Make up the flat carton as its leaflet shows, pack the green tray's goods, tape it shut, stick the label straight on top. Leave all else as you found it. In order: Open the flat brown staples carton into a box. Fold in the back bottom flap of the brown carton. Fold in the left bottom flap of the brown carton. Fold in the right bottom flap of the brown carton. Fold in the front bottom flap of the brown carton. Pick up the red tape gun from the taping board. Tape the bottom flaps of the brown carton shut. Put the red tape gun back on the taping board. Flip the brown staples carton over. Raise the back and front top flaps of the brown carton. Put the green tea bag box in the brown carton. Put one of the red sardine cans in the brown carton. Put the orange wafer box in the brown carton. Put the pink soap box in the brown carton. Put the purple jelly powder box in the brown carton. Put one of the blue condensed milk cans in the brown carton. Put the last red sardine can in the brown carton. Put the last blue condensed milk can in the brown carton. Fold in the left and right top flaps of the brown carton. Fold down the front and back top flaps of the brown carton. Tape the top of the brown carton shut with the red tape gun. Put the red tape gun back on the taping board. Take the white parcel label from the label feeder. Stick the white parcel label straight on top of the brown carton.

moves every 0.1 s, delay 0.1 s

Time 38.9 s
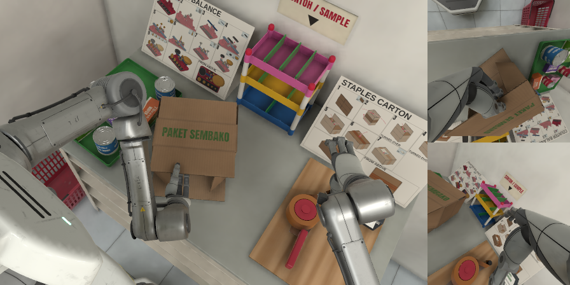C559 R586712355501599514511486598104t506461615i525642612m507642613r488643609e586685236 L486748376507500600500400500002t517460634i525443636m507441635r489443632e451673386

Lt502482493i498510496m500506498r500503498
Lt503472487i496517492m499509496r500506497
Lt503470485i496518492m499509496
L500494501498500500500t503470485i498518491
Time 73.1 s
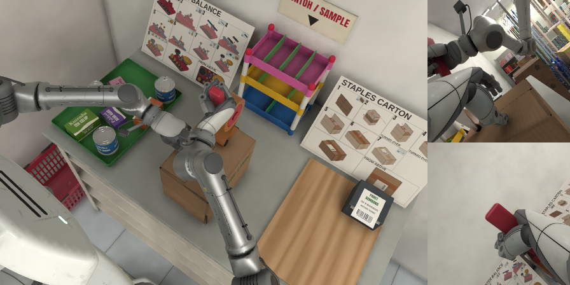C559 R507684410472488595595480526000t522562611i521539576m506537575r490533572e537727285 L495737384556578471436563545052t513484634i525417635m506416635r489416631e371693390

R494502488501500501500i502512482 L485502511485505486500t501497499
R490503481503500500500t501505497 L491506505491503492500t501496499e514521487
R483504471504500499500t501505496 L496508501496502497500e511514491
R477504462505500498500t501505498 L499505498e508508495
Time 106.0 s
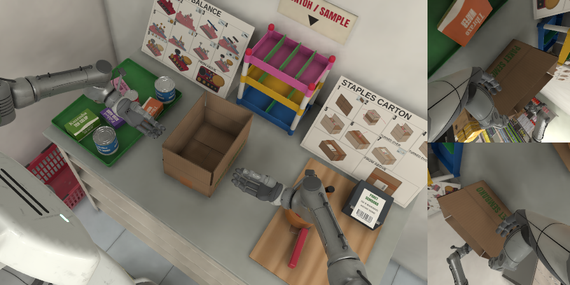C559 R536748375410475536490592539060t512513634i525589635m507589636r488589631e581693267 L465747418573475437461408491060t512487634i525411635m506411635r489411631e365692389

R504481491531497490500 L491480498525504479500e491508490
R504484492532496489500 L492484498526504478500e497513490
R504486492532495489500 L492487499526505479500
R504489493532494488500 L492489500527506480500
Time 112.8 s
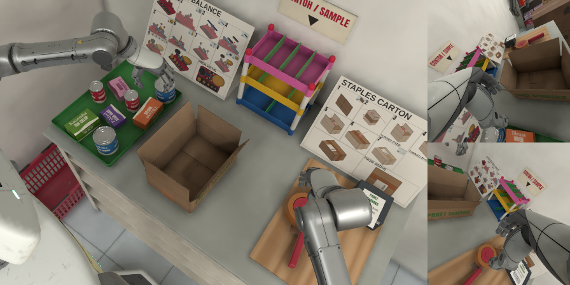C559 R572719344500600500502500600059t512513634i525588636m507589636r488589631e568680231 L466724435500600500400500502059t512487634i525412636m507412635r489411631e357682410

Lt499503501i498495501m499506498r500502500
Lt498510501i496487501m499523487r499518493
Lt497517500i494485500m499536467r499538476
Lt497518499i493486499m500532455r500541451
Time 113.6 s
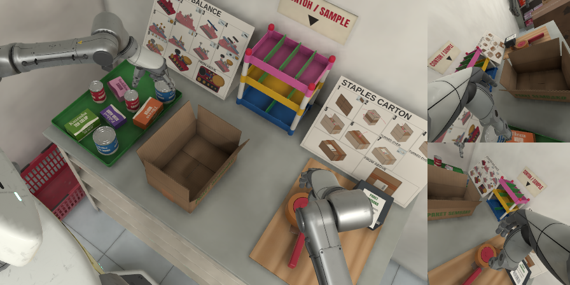C559 R573719344500600500502500600059t512513634i525588636m507589636r488589631e568680231 L466724435500600500400500502072t509510633i516389634m506453585r489457574e357682410

Lm500500496
Lr500500499
hold
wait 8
L489502500499503501500t501496500i500506501
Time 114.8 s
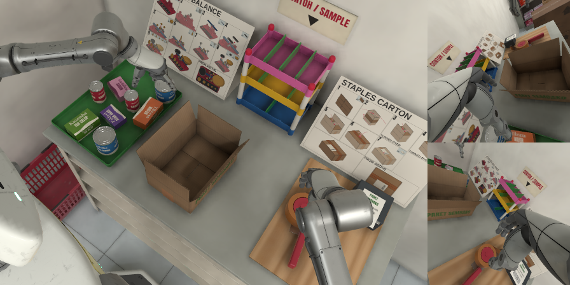C559 R573719344500600500502500600059t512513634i525588636m507589636r488589631e568680231 L466724435500600500400500502073t509510633i516388634m507453581r489457571e357682410

L477506501499506502500t501493501i500510502
L460511503498510503500t501491501i500512501
L447516503496514505500t502491500i500506500
L441520504496516505500t502491500i500503500
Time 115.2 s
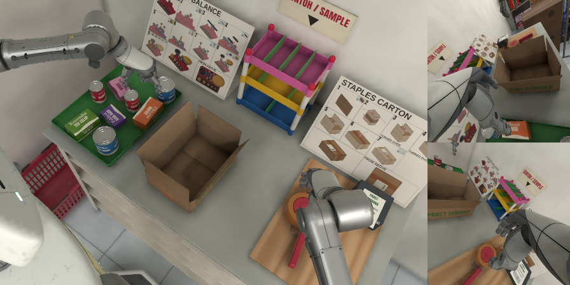C559 R573719344500600500502500600059t512513634i525588636m507589636r488589631e568680231 L454728436496600498401497514059t510502634i516400636m507453581r489457571e352679409

L441524504496516505500t501497500i500504500
L442529503496515506500t501497500
L444532503496515506500t500492500i500508500m500500499r500500499
L447536503496514506500t500499500i500500499r501500500
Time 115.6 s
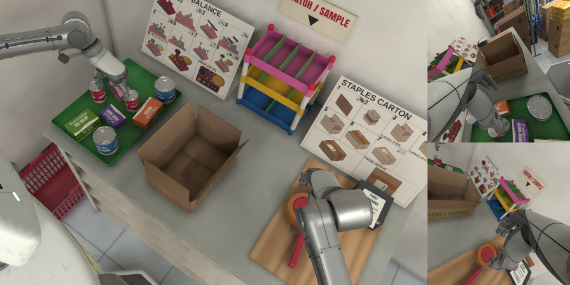C559 R572719344500600500502500600059t512513634i525588636m507589636r488589631e568680231 L429739438488599495407491536050t511495634i516404636m507453580r489457571e341674406

L449540503496514506500t500501500i500499500r501500500
L451542503496514505500r500500501
L454540502497513505500m500500501r499500500
L464531501498510504500
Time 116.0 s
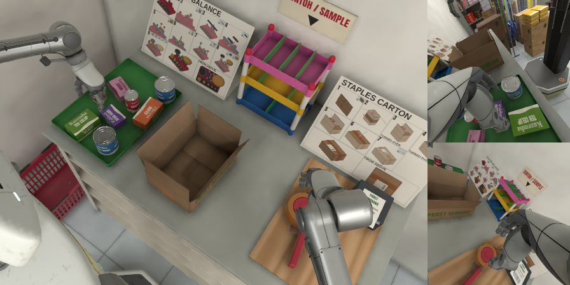C559 R573719344500600500502500600059t512513634i525588636m507589636r488589631e568680231 L407756441480598492417488555049t511494634i516404636m507453580r490457572e339677403

L476520500499506503500
L488509499500503502500
hold
hold
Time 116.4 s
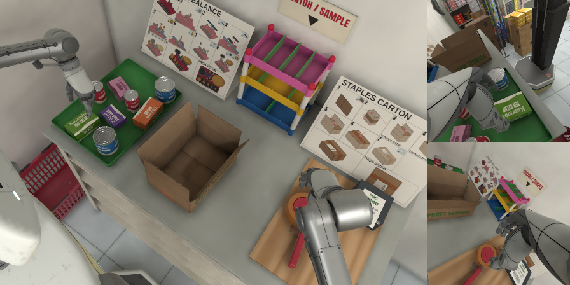C559 R572719344500600500502500600059t512513634i525588636m507589636r488589631e568680231 L398764441476597493423486562049t511494634i516404636m507453581r489457571e340680402

hold
L500507500
L500516500
L500529500500499500500
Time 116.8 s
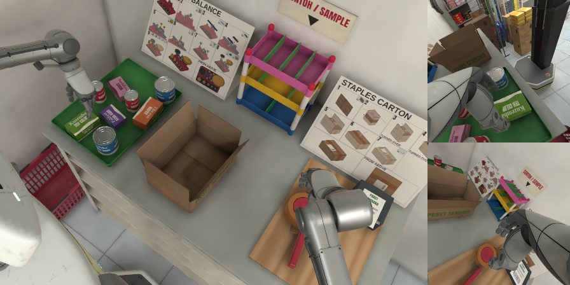C559 R573719344500600500502500600059t512513634i525588636m507589636r488589631e568680231 L398766442476597493423486562049t511494634i516404636m507453581r489457571e341681402

L499537501
L499537500500499501500
L499530499
L499520499
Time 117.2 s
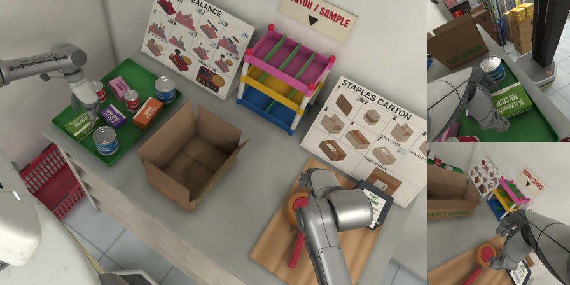C559 R573719344500600500502500600059t512513634i525588636m507589636r488589631e568680231 L398781442476597491422486561049t511494634i516404636m507453581r489457571e347689402

L500511499
L500504499
hold
hold
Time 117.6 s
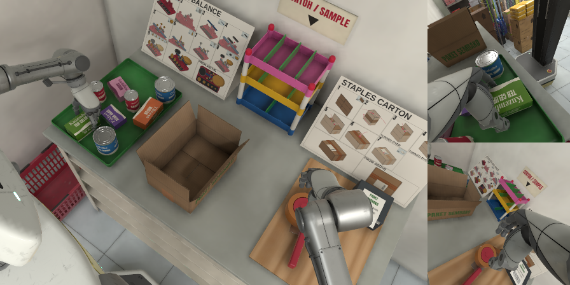C559 R573719344500600500502500600059t512513634i525588636m507589636r488589631e568680231 L398786442476597492422485561049t511494634i516404636m507453581r489457571e350693401

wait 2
Lt501498500i500503500
Lt501496500i500504500
Li500499500
Lt501496500i500498500
Lt501496500
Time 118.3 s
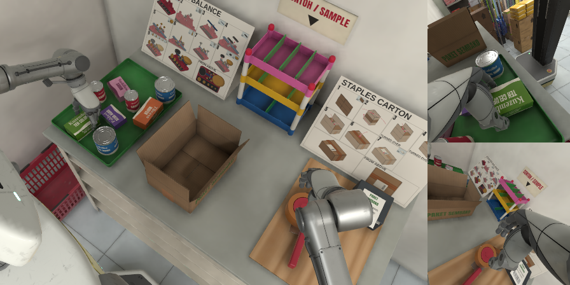C559 R573719344500600500502500600059t512513634i525588636m507589636r488589631e568680231 L398785442476597492422485561044t512489634i516405636m507453581r489457571e350693401

hold
Lt501497500
Lt501497500
hold
Lt500499500i500502500m500500499
Lt500496500i500507500m500500497r500500498
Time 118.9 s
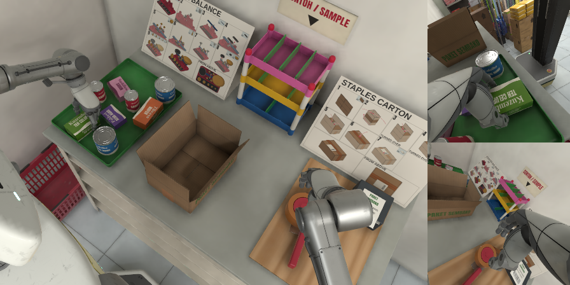C559 R573719344500600500502500600059t512513634i525588636m507589636r488589631e568680231 L398785442476597492422485561041t513486634i516404636m507453581r489457571e350693401

Lt500491499i500512500m500500496r500500497
L500496498t500491499r500500497
L500490499t500489499i501510500m500500497r500500497
L500475499t500489499i501510500m500500497r500500497
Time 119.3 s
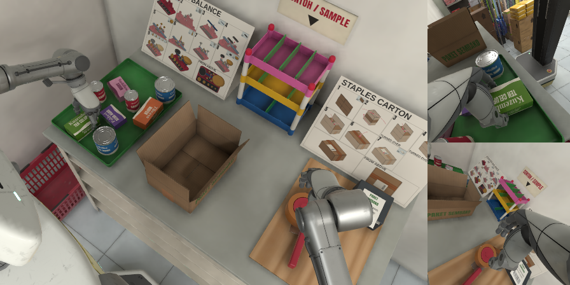C559 R573719344500600500502500600059t512513634i525588636m507589636r488589631e568680231 L398785442476597492422485561038t513484634i516408636m507453577r489457568e349692401

L500457499t500490499m500500497r500500497
L502442498500498500500t500490499m500500497r500499497e480468505
L507437496500496499500t500490499m500500497r500499497e480464505
L516439493500493499500t500490499m500500497r500499497
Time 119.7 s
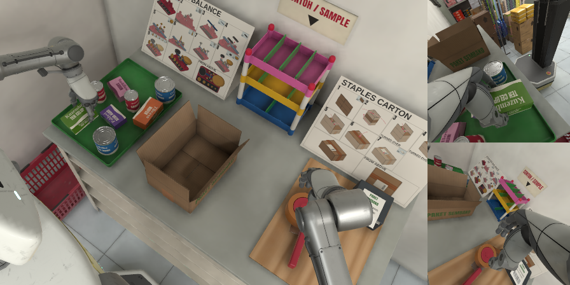C559 R572719344500600500502500600059t512513634i525588636m507589636r488589631e568680231 L399769442476597493421485560037t513484634i516408636m507453573r489456565e342684402

L528446489499487500500t500490499m500500497r500499497
L540452485499482500500t500490499m500499497
L548457482499478500500t500490499r500499499
L552462479499477499500t500490499r500498499
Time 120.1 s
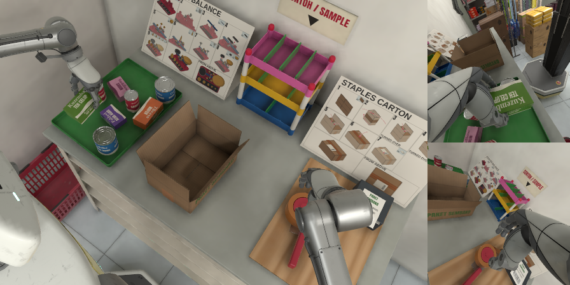C559 R572719344500600500502500600059t512513634i525588636m507589636r488589631e568680231 L410746438477597489412484545038t513484634i516408636m507452569r489455561e336672403

L554466478500477499500t500490499
L556472478500477499500t500490499
L559480478500477499500t500490499
L561489477500478499500t500490499
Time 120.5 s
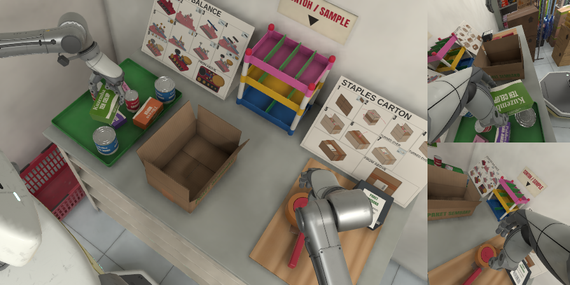C559 R573719344500600500502500600059t512513634i525588636m507589636r488589631e568680231 L432732428482597482402484514038t513484634i516408636m507452568r489453560e339670405

L563496476500480499500t500490499
L564501475500481498500t500490499
L564503474501481498500t500490499
L564505474501481499500t500490499
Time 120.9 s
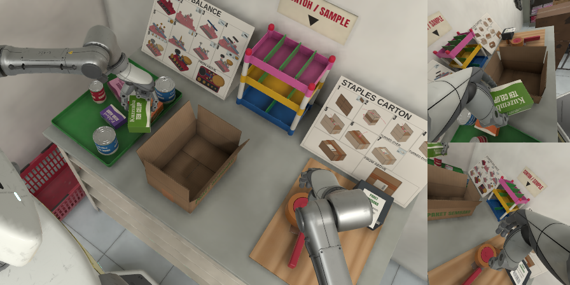C559 R573719344500600500502500600059t512513634i525588636m507589636r488589631e568680231 L459730417488597477403484484038t513484634i516408636m507452568r489453560e353681409

L565505474500481499500t500490499
L564505475500481499500t500490499
L561504476501482499500t500490499
L551503479501485500500t500490499
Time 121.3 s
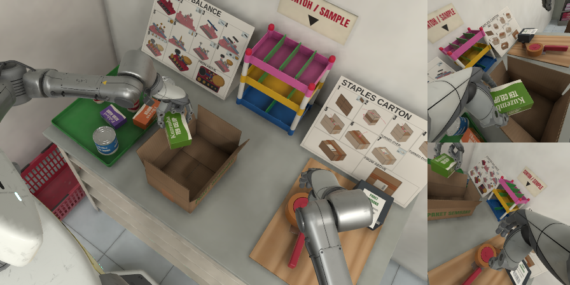C559 R573719344500600500502500600059t512513634i525588636m507589636r488589631e568680231 L489732405496597474412485455038t513484634i516408636m507452568r489453560e384699407

L535502484501489500500t500490499
L519501491501494499500t500490499
L506500496501497499500t500490499
Lt500490499
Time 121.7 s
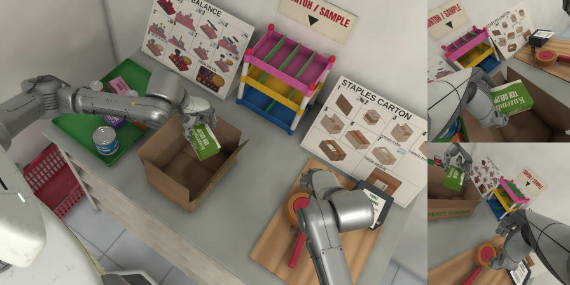C559 R573720344500600500502500600059t512513634i525588636m507589636r488589631e568680231 L502733399500597475419485443038t513484634i516408636m507452568r489453560e395703405

Lt500490499
L499499500t500490499
Lt500490499
Lt500490499
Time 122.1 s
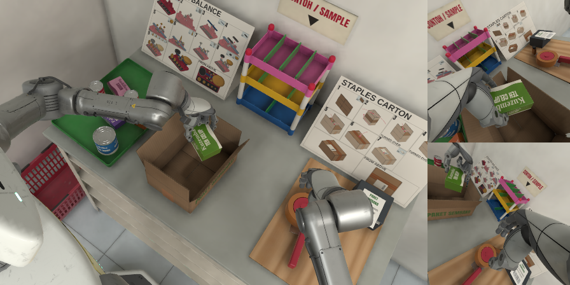C559 R573719344500600500502500600059t512513634i525588636m507589636r488589631e568680231 L502734399500597475420485442038t513484634i516408636m507452568r489453560e396704404

L498499501t500490499
Lt500490499
Lt500490499
Lt500490499
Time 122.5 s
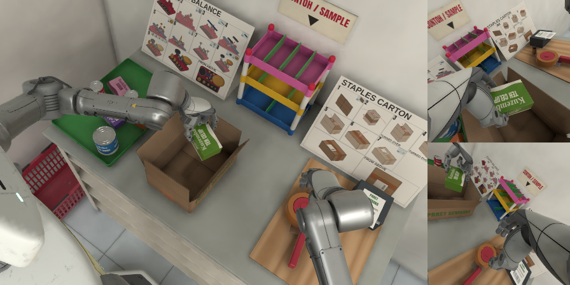C559 R573719344500600500502500600059t512513634i525588636m507589636r488589631e568680231 L503734399500597475420485442038t513484634i516408636m507452568r489453560e395704404

Lt500490499
L499501499t500490499
L499510499t500490499
L499522500t500490499
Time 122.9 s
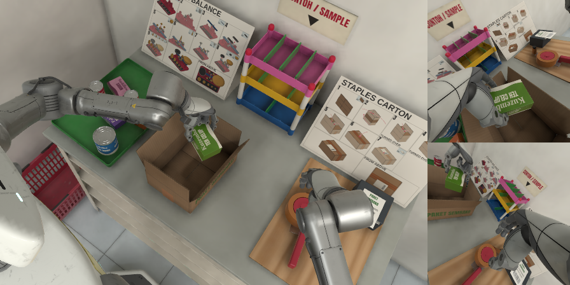C559 R573719344500600500502500600059t512513634i525588636m507589636r488589631e568680231 L503734399500597475420485442038t513484634i516408636m507452568r489453560e395704404

L499540500t500490499
L499554500t499490499
L499560500t499490499
L499559500t499490499
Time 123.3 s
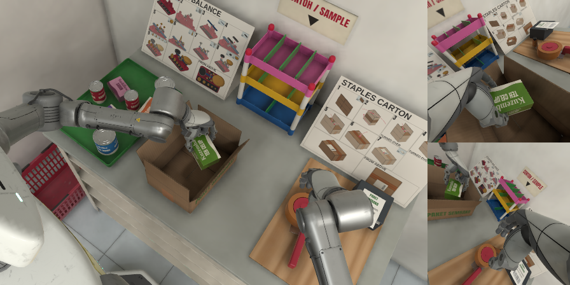C559 R573719344500600500502500600059t512513634i525588636m507589636r488589631e568680231 L503757399500597475420485442038t513484634i516408636m507452568r489453560e393712397

L499555500t499490499
L499550499t499490499
L498542500t499490499
L498534499t499490499
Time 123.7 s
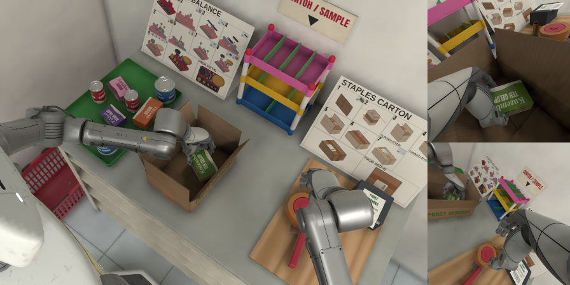C559 R573719344500600500502500600059t512513634i525588636m507589636r488589631e568680231 L503776399500597475420485442038t513484634i516408636m507452568r489453560e394718391

L498521500t499490499
L499510500t499490499
L499503500t499490499
Lt499490499
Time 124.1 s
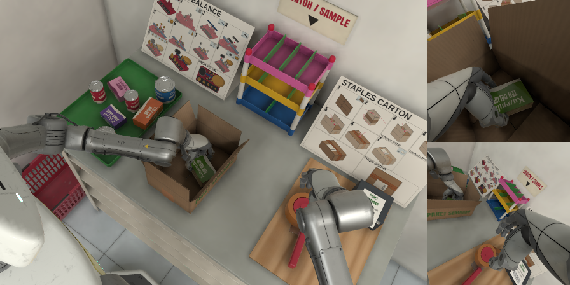C559 R573719344500600500502500600059t512513634i525588636m507589636r488589631e568680231 L503784400500597475420485442038t513484634i516408636m507452568r489453560e394721387

Lt499490499
Lt499490499
Lt499492499i500508500
L499500499t500497500i500503500
Lt500501500i500499500
hold
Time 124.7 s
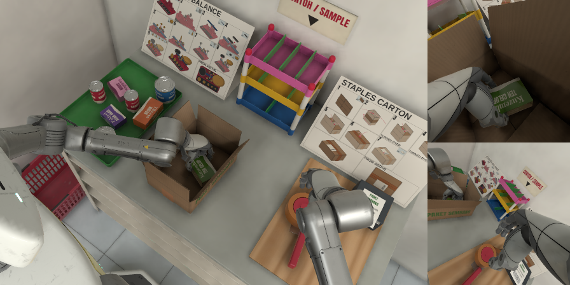C559 R573719344500600500502500600059t512513634i525588636m507589636r488589631e568680231 L503785400500597475420486442038t513485634i516408636m507452568r489453560e394721387

L499498500i500499500e502496505
L499493500e501494506
L499485500e500494507
L498469500
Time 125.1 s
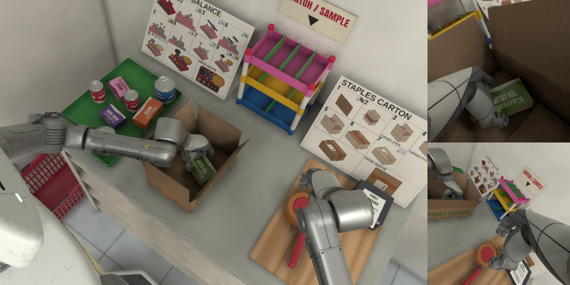C559 R573719344500600500502500600059t512513634i525588636m507589636r488589631e568680231 L503784399500597475420486442041t513486634i516406636m507452568r489453560e394720388

L499453500
L499441500t500502500m500501502r500501502
L499436500t499504500i500501500m500501506r500501505
L498435500t499505500m500502508r500501506
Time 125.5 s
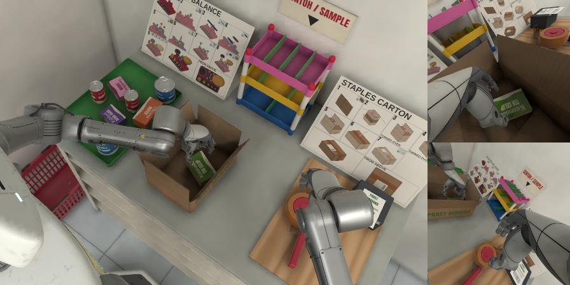C559 R573719344500600500502500600059t512513634i525588636m507589636r488589631e568680231 L503766400501597476420486442040t513486634i516406636m507452569r489453560e393716393

L496437502500501501500i500501500m500501508r500501506e504474524
L488446510501501502500m500500505r500501505
L479460519503500503500m500499503r500502504
L467476530505500504500m500499502r500502503
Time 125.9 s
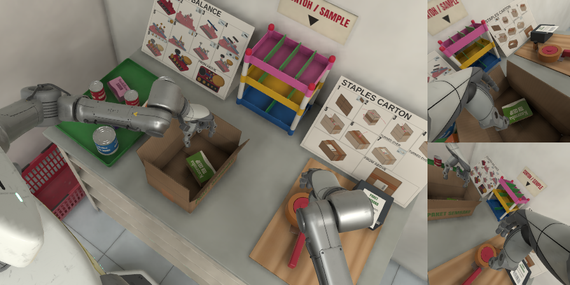C559 R573719344500600500502500600059t512513634i525588636m507589636r488589631e568680231 L500739403499597477420486442044t512490634i516407636m507454579r489455569e391704404

L458488538506501505500
L453497543507501505500
L453501543508500505500
L453505543508500506500
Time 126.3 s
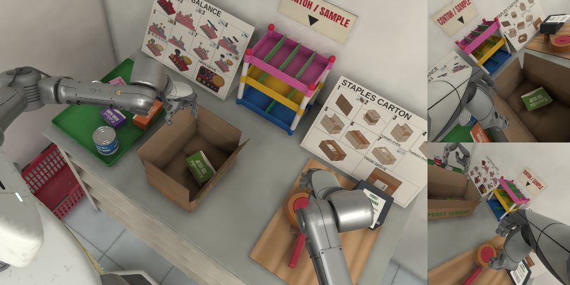C559 R573719344500600500502500600059t512513634i525588636m507589636r488589631e568680231 L485735418494599486420486441044t512490634i516407636m507453580r489457571e380698408

L455510542508500506500
L456516541508500505500e471487499
L456522540508500505500e474490497
L456526539507500505500
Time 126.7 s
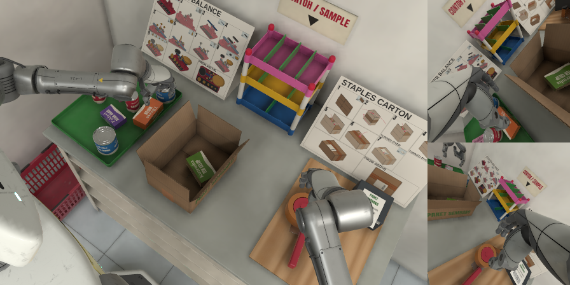C559 R573719344500600500502500600059t512513634i525588636m507589636r488589631e568680231 L467739437486599497421488440044t512490634i516407636m507453580r489457571e365691409

L458528539507500505500
L459530538508500505500
L461528535508500505500
L470522526506500503500
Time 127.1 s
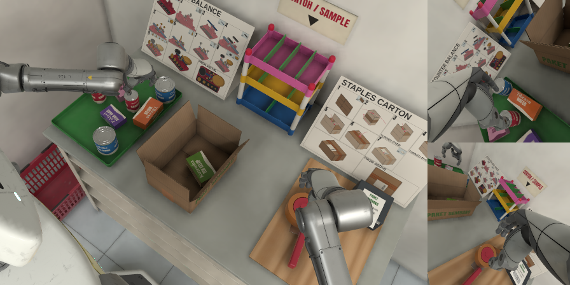C559 R573719344500600500502500600059t512513634i525588636m507589636r488589631e568680231 L449751455479598508422488439044t512491634i516407636m507453580r489457571e356690406

L480514517504500502500
L491506508
L497501501
hold
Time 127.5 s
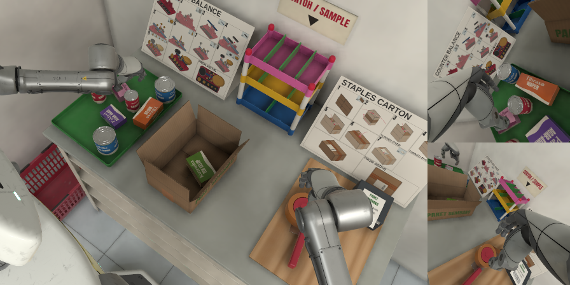C559 R573719344500600500502500600059t512513634i525588636m507589636r488589631e568680231 L440758465476596514422489438044t512491634i516407636m507453580r489457571e354690405

hold
hold
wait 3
L500499498
hold
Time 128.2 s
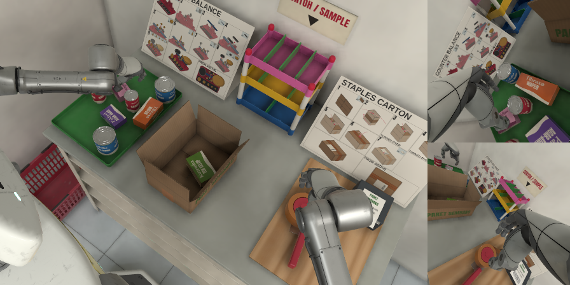C559 R573719344500600500502500600059t512513634i525588636m507589636r488589631e568680231 L440758464476596514422489438044t512491634i516407636m507453580r489457571e353690405

hold
hold
L500506499t500499500i500503500
L500515498i501502500
L499527497t500494500i501506500m500500498r500499498
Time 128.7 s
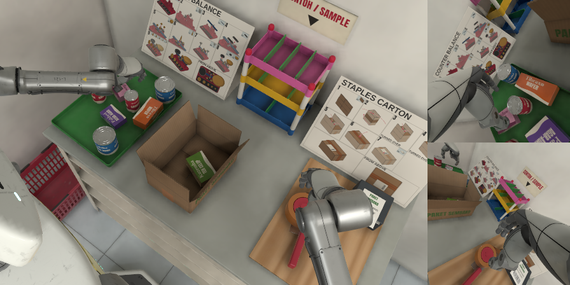C559 R573719344500600500502500600059t512513634i525588636m507589636r488589631e568680231 L440760464476596514422489438043t512490634i516408636m507453580r489457571e354692404

L499534497t500499500i500501500m500501500r500500501
L499533498i500502500m500500501r500500501
L499527499t500501500i500499500m500500501e510513495
L499519499i500499500e508508498
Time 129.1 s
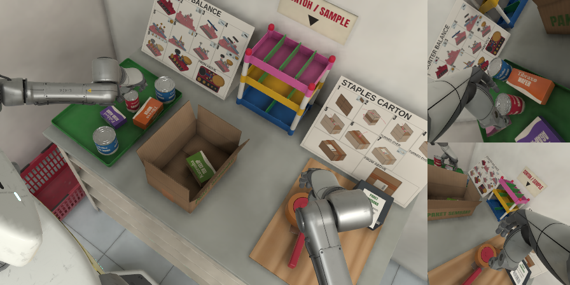C559 R573719344500600500502500600059t512513634i525588636m507589636r488589631e568680231 L440772464476596513422489438040t512488634i517411636m507453580r489457571e357698401

L500511498
L499504499
L499500499
hold
